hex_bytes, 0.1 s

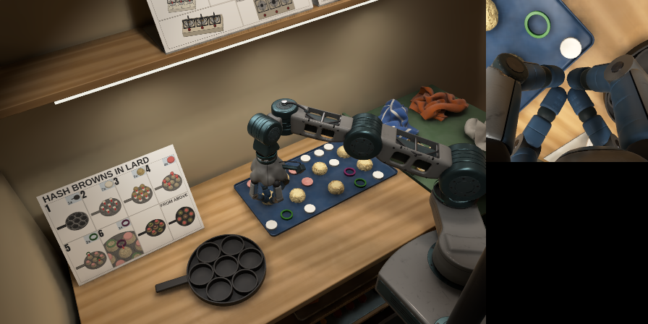R 0 886 836, 1 100 0, -88 0 -47, 12, tips 0 -17 154, 14 0 153, 0 14 153, -14 0 153. Base. Camera 1024, -6 66 75, 100 9 0

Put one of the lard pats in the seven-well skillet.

7FD82685D800800800D64800800800800800800800800800800800800800800800
